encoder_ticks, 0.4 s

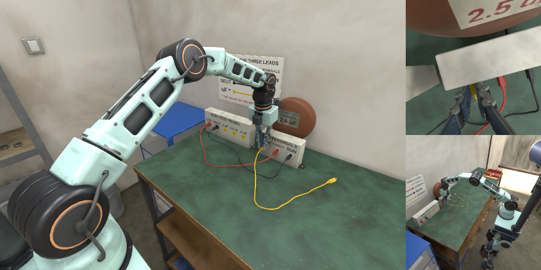R joints -12 59 -18 59 17 57 -5, 716 33 74, 14 -1 -99, -1 -100 1, 12. Torso joints 396. Base. Camera 47 -326 558, 58 64 -50, 71 -70 -7
1914,2715,1843,2720,2245,2695,1992,12,396,0,0,2048

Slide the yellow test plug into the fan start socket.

1917,2724,1843,2703,2246,2692,1994,0,396,0,0,2048
